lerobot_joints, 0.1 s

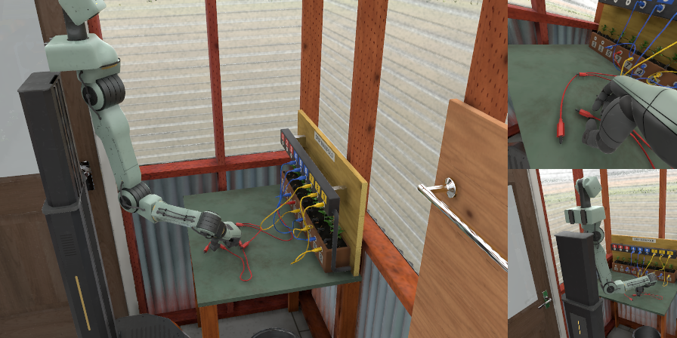R joints 42 5 90 42 -99 -62, 441 -128 30, -18 29 -94, 85 53 0, 11, tips 22 35 128, 23 78 130, 8 53 89, -13 48 80. Torso joints 790. Base. Camera 287 -1622 1121, 17 88 -45, 98 -20 -2
{"j1.pos": 42.0, "j2.pos": 4.5, "j3.pos": 89.7, "j4.pos": 41.6, "j5.pos": -98.6, "j6.pos": -62.3, "grip.pos": 10, "thumb_x.pos": 21.7, "thumb_y.pos": 34.9, "thumb_z.pos": 128.3, "index_x.pos": 23.3, "index_y.pos": 77.5, "index_z.pos": 130.3, "middle_x.pos": 8.0, "middle_y.pos": 52.6, "middle_z.pos": 89.5, "ring_x.pos": -13.4, "ring_y.pos": 48.3, "ring_z.pos": 79.8, "t1.pos": 789.7, "forward.pos": 0.0, "left.pos": 0.0, "turn_left.pos": 0.0}

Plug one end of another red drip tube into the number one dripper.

{"j1.pos": 41.2, "j2.pos": 4.5, "j3.pos": 89.2, "j4.pos": 41.5, "j5.pos": -98.0, "j6.pos": -62.5, "grip.pos": 10, "thumb_x.pos": 21.7, "thumb_y.pos": 34.4, "thumb_z.pos": 128.9, "index_x.pos": 23.3, "index_y.pos": 77.3, "index_z.pos": 130.3, "middle_x.pos": 7.9, "middle_y.pos": 52.7, "middle_z.pos": 89.1, "ring_x.pos": -13.4, "ring_y.pos": 48.3, "ring_z.pos": 79.4, "t1.pos": 789.7, "forward.pos": 0.0, "left.pos": 0.0, "turn_left.pos": 0.0}
